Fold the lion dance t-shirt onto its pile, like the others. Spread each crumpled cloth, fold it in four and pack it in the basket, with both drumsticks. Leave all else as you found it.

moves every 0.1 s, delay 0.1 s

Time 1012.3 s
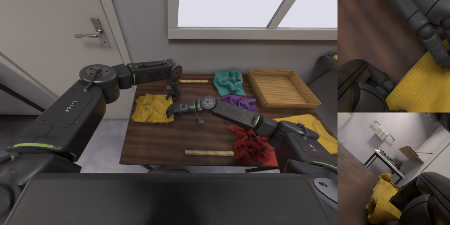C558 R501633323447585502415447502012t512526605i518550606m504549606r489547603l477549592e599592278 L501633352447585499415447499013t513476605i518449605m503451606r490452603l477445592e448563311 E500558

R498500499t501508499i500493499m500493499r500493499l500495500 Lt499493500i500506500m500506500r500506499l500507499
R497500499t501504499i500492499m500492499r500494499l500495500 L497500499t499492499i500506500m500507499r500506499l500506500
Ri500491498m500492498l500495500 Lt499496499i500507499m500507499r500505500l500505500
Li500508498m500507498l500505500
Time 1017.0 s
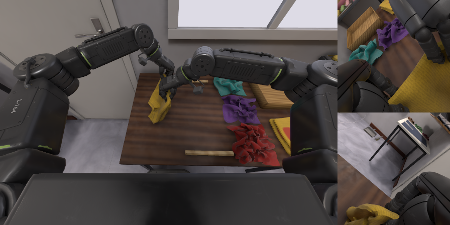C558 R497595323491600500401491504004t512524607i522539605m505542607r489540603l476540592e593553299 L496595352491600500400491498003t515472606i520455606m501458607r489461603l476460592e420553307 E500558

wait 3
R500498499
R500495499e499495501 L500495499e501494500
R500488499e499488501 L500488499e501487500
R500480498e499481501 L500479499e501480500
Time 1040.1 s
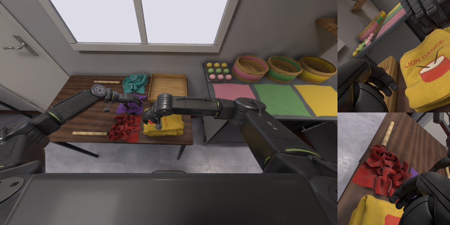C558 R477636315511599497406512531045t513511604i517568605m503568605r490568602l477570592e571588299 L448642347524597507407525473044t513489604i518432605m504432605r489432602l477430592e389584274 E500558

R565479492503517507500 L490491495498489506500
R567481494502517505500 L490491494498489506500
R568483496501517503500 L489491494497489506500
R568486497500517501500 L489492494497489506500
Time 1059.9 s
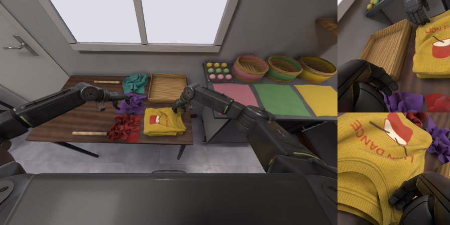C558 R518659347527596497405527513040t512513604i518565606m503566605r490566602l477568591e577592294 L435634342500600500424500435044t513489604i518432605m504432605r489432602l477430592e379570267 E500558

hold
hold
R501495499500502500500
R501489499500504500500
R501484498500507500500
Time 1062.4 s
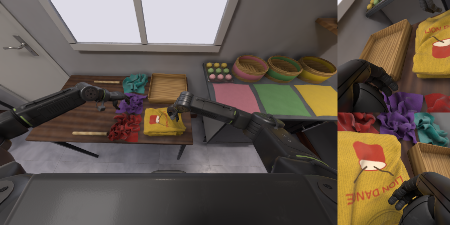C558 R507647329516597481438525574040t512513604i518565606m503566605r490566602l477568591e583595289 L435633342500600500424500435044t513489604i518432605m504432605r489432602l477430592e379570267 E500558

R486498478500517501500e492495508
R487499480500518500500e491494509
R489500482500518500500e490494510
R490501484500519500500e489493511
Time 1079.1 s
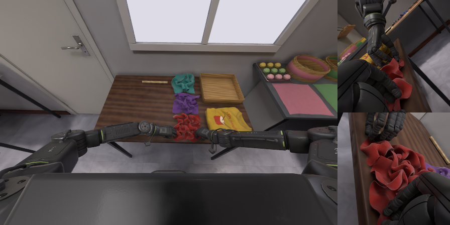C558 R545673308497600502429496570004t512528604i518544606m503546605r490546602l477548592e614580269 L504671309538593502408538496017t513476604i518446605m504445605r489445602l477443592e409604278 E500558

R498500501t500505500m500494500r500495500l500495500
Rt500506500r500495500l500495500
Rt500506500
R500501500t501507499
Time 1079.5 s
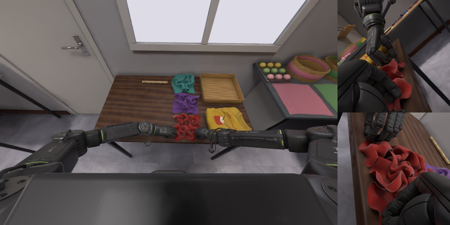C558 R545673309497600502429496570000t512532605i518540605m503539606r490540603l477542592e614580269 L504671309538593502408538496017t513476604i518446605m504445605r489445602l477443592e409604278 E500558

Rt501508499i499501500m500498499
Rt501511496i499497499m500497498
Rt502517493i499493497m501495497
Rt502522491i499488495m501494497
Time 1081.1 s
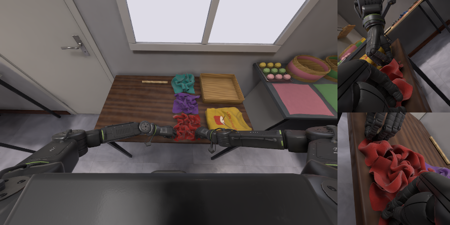C558 R545673309497600503429496570000t511548601i518540605m503535604r490538602l477540592e613580269 L505671309538593502408538496006t513471604i518452605m504453605r489454603l476453592e410604278 E500558

Rt504508496 L503500500t500497500i500504500m500505500r500506499l501506500
L503499499t500496500i500504500m500505500
Rt503509496 L503499499i500505500m500505500
Lt500496500i500505499
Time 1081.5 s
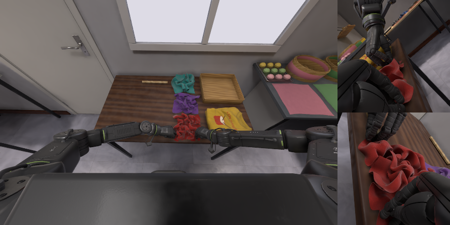C558 R545673309497600503429496570000t512549601i521538604m503534603r490538602l477540592e613580269 L506671309538593502408538496000t513468604i518455605m504458605r489461602l477459592e411604278 E500558

Lt500495500i500505498
L500500499
Lt500492499
Lt501492498i499504499m500503499
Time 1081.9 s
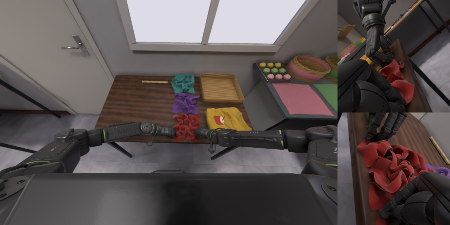C558 R545673309497600503429496570000t512549601i521538604m503534603r490538602l477540592e613580269 L506671309538593502408538496000t512467606i518460605m503461606r489462602l477461592e411604279 E500558

Lt502485494i499507497m500504497
R499499499 L500499499t503479491i498511495m501506496
R499496499 L500496499500500501500t503479491e499492509
R499492499 L499492499500499503500m501506497e498485515
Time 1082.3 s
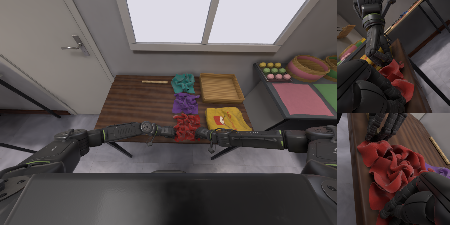C558 R545673309497600503429496570000t512549601i521538604m503534603r490538602l477540592e613580269 L506671309538593502408538496000t512463605i519459605m503461605r489462602l477461592e411604278 E500558

R500488499 L499488500500498505500e497476523
R500485499 L500485499500497505500e498468530
R499484499 L502482499500496505500e505454543
R500483499 L500481499500496505500
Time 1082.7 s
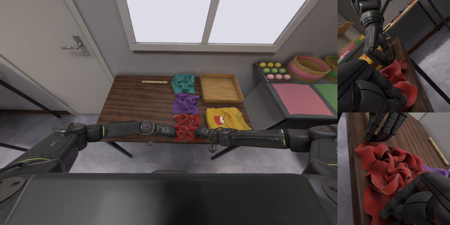C558 R545671309497600503429496570000t512549601i521538604m503534603r490538602l477540592e614579269 L506669309534594502406534495000t512461604i520460605m504461606r489462602l477461592e410599284 E500558

R500484499 L499482498499497505500
R500486499t501488504i497504502m500507502r500504500l500502500 L495485500499497505500
R499490499l500504500 L494491500t500502500i498499500m499497499r500496500l500496500e522456530
Rt501489503m500507502 L494495500e514474517
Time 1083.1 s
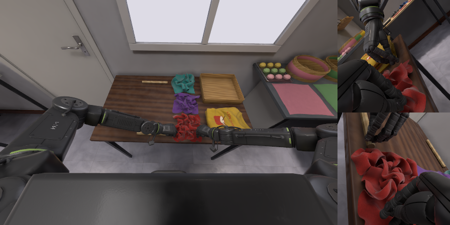C558 R545666308497600503429496570000t512548601i521539605m503535603r490539602l477540592e616575269 L507664308530595503405530491000t512461604i520460605m504461606r489462602l477461592e415581299 E500558

Rt500490503i499500499 Lm500498500e506488507
Lt501495499i499503499m500501500
Rt500491503m499508504 Lt501494499i499504499
Rt499491502i500501500 Lt501495499m500501499
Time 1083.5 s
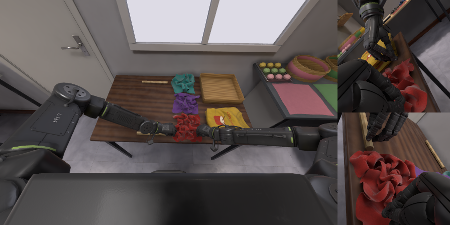C558 R544665309497600503429496570000t512546602i519542605m504534601r490542602l477544592e616574269 L505663309528596503405528490000t512464604i518457606m503458605r489458602l477457592e419574304 E500558

Ri501501500 Lt500498499i500502499
Rm498508505 Lt500500499m501500500
Rt498491502m498508505 Li500501500
Rt498492502i501502501 Lt500498499
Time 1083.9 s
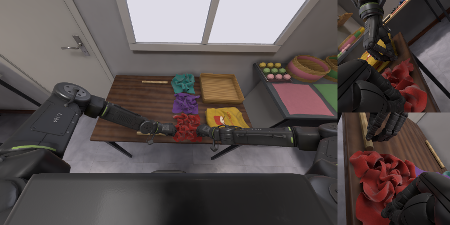C558 R544665309497600503429496570000t512545601i519541605m504533601r490542602l477544592e616574269 L505663309528596503405528490000t512464605i518458605m503459605r489458602l477457592e419574304 E500558

Ri502502501 Lt501496499
Rt498493502 Lt501495498i500501499m499501499
Rt497493501m498508505
Lt500496499
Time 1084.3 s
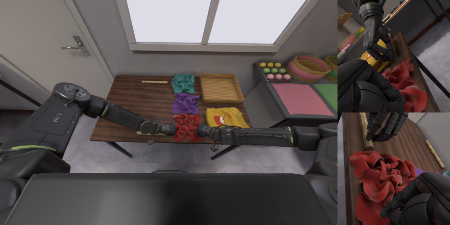C558 R544665309497600503429496570000t512545600i521540605m504533601r490542602l477544592e616574269 L505663309528596503405528490000t512464604i518458606m504459605r489458602l477457592e419574304 E500558

Rt496494501
Rt496495501i501501500m497507505 Lt501496499
Lt501498499i500499500
hold
hold
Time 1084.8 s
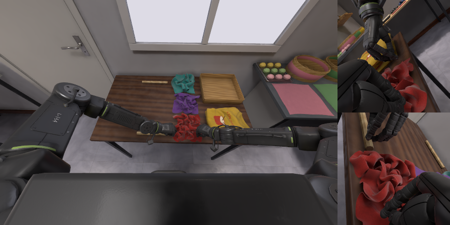C558 R544665309497600503429496570000t512545599i521539605m504533601r490542602l477544592e616574269 L505663309528596503405528490000t511464604i518459605m503459605r489458602l477457592e419574304 E500558

Ri501502501m498507504 Lt500496499
Li500499500
Ri501502501 Li500499500
Lt501497499
hold
hold
hold
hold
hold
Lt500497499
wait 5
L502499496498500500500
Rm499507503 L506498491495502501500i501499500
L511498485490503502500
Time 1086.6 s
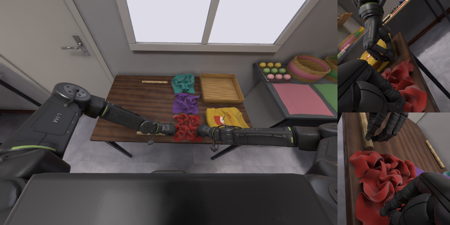C558 R544665309497600503429496570000t512545599i522541605m504533602r490542602l477544592e616574269 L506663308528596502405528490000t511465604i518459605m503459605r489458602l477457592e419574304 E500558

L515498481486504505500
L516500479483503509500e510513499
L516501481482501514500e513514499
Rt495494502 L514504489484495519500e514519497
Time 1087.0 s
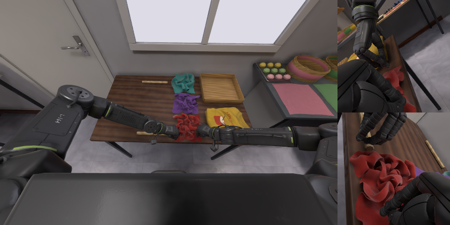C558 R544665309497600503429496570000t513545599i522541605m504534601r490542602l477544592e616574269 L510663302522597487403521490000t511465604i519459605m503459605r489458602l477457592e421576304 E500558

L511505501487487524500e515520496
L508506516493477527500e516521496
L506503533499466527500i500499500e517521495
L503499548505456525500e516521494
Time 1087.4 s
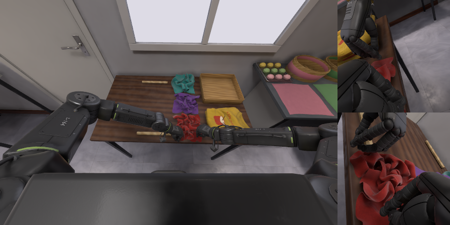C558 R544665309497600503429496570000t513545599i522541605m504534601r490542602l477544592e616574269 L513664302501597475403495477000t511465604i519459605m503459605r489458602l477457592e425582302 E500558

Ri501501500 L501492560511447520500e516520493
L498485566516442514500t501490496i499506497m501506499r500504500l500504500e515519493
Rt495494501 L496479567519440507500t502483493i498510495m501508498
L493475563521443501500t503481492i498510495
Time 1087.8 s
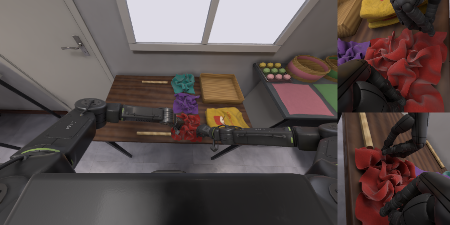C558 R544665309497600503429496570000t513545599i522541605m504534601r490542602l477544592e616574269 L513663320491598481430480431000t511464604i519461604m503460605r489460602l477458592e430588301 E500558

L491474555520449497500l500501499
L490476544518458496500
Rt494494503 L492481530514470496500t504496499i503499501m501502498r500498500l500499500
L494488518509482497500t503499500i504495502m501499499r500496500l500496500
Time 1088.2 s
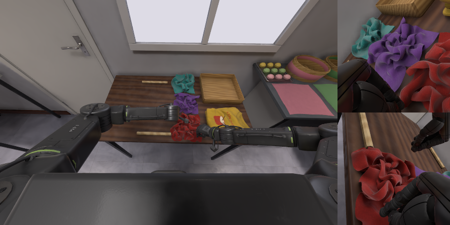C558 R544665308497600503429496570000t513544598i522540605m504534601r490542602l477544592e616574269 L511656337498600497475497403000t508463603i515463603m502459607r489462602l477461591e433593299 E500558

Lt502501500i503494502m500499499l500496500
Ri502502501 L498497502
Lt501498499i501500500m500501499
hold
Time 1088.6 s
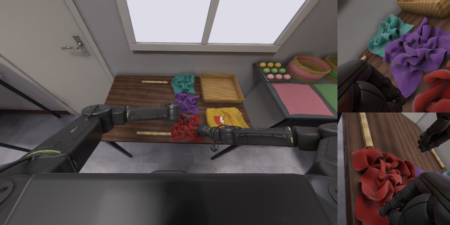C558 R544665309497600503429496570000t513545599i523541605m504534601r490542602l477544592e616574269 L510653341501600503486503401000t510463603i519458605m502457606r489458602l477457592e434594298 E500558

hold
R500496502500503500500t494493502i500501500 L499500499r500499501l500499500
R500493504500506500500t493485504i501507502m499513505r499507501l498507501 L499501500500499500500t500506501i500495501m499494500r500493501l499493501
R501489507500510500500t493472504i501519503m498522505r499518501l498517501 Lt500519502i500483502m500486501r500485501l498485501
R501486509500512500500t494466504i502524502m499532504r500520500l500523500 L500501500t500525501i500479501m499477501r500482500l499480500
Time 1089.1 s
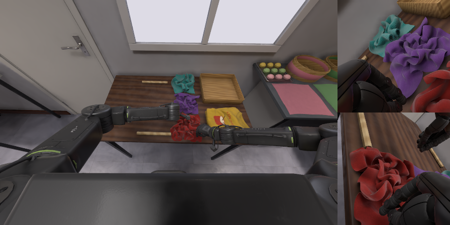C558 R544664309497600502430496572000t513544599i524543606m504534601r489544603l476545592e616574269 L510653341500600503486503401000t511462603i520458605m502456606r489456602l477454592e434594298 E500558

R501485512500514500500t494471501i499517499m499522502r501519499 L500501500t500520500i499481499m501485499r500483499l500486500
R501484514500516500500t500486500i498514499m501513500 L500502500501499500500m501490499l501491499
R501485516500518499500t502495500i497507498m501506500l501504499 L499503500t501504500i499495499m501496499l501495499
R501485517500519499500t503499501i497503499 L499503500i499498500
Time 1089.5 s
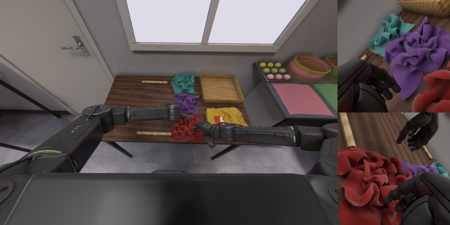C558 R545660313498600503441496581041t507511603i523565608m502564606r490567602l476568592e616574268 L510654341500600503487503401037t511486604i519436606m503436606r489436602l476435592e434594298 E500558

R501487519500520500500i497500499 L499503500500499500500
R501489521500521500500t502501501 L499503501t501499500i499500500
R501492522501521500500i498500499e492504512 L499503501500499500500
R501494523501522499500t502501500 L499503501500499500500
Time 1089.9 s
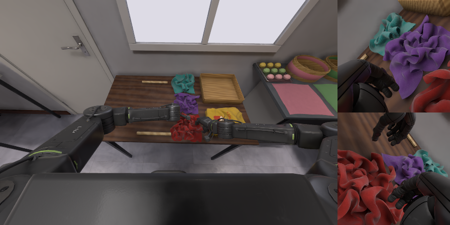C558 R546656318498600503458497591046t510510604i520568606m503568606r490568602l477570591e616574269 L510655341500600503488503401041t512487604i518434606m503434606r489434602l477432591e435595298 E500558

R501496524501522499500i499500499 L499503501
R501498525500522500500t501500500 L500503500500498500500
R501500525500521500500 L500503500
R501502526500520500500 L500503500
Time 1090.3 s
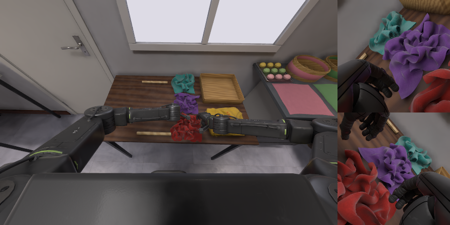C558 R546655326499600503480497598045t511511604i518568605m503568606r490568602l477570591e612576273 L510656342500600503489503401040t512487604i518434605m503434606r489434602l477432591e436595297 E500558

R500503525501519499500t501501501i499499500
R500504525501518499500 L499502500501499500500
R500505524501517499500 L499502500
R500505522500516500500 L499502500
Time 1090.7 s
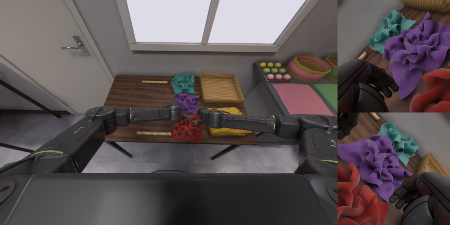C558 R547656334500600503501497600044t512511605i518568605m503568606r490568602l477570591e608579278 L510657342500600503491503400040t512487604i518434605m503434606r489434602l477432591e436596297 E500558

R500506519500514500500 L500502500500499500500
R500505516500512500500
R499504512 L501500499
hold
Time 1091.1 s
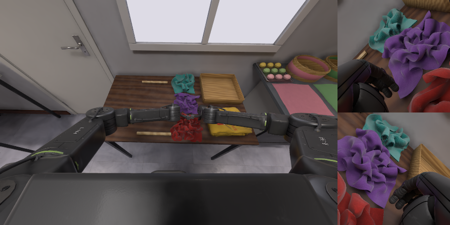C558 R548657340499600503515497599043t512511605i517567605m503568606r490568602l477570591e604582281 L510658343501600503491503400040t512487604i518434605m503434606r489434602l477432591e436596297 E500558

hold
R499500500501502498500
hold
hold
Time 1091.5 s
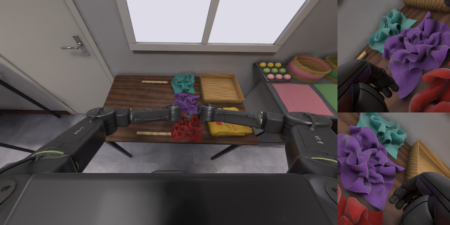C558 R548658342500600503519497598043t512511605i517567605m503568606r490568602l477570591e602583282 L510658343501600504491504400040t512487604i518434605m503434606r489434602l477432591e437596297 E500558

hold
R499499499501498498500t500503500i500497500m500497500r500497500l500497500e499497503 L499499499500502500500t500498500i500503500m500503500r500502500l500503500
R500499499501495498500t501505499i500498500m500498499 L500499500500504500500t501495500m500502500
R500500500501492498500t500502500m500498500r500498500 L500500500499507500500t500498500m500502500
R501501499500489499500t500505499i500497500m500498500r500499500 L500501500499509500500t500495500i500503500m500502500
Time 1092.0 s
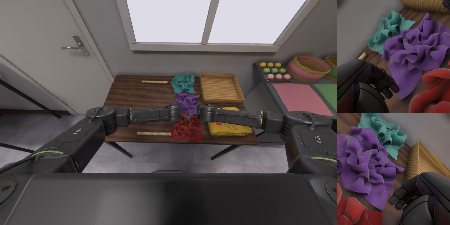C558 R547658342500600503518497598039t513514605i517565605m503566605r490566602l477567591e602583282 L510658343501600504490504401037t512485604i518436605m503436606r489436602l477434591e436596297 E500558

R501501500500488499500t500499500i500499500m500499500 L500502500499511501500t500501500i500501500m500501500
R502502500500487499500 L500502501500512500500
R502503500500487499500 L500504501500512500500i500499500
R501504499500486499500 L500505501500512500500
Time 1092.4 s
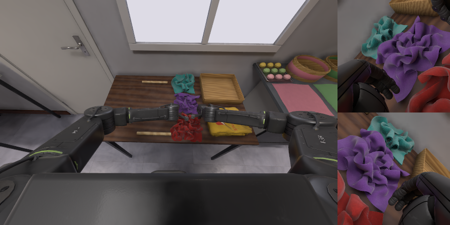C558 R548659342501600503505496600037t513515604i517564605m503564605r490565602l477567591e604581282 L511659343500600503478503403034t513484604i518438605m503437606r489436602l476435591e435595297 E500558

R501505499500487500500 L500506500500511500500
R500506499500488500500 L500507500500510500500
R500509499500489500500 L501510500500509500500
R500512499500490500500 L501513500500507500500
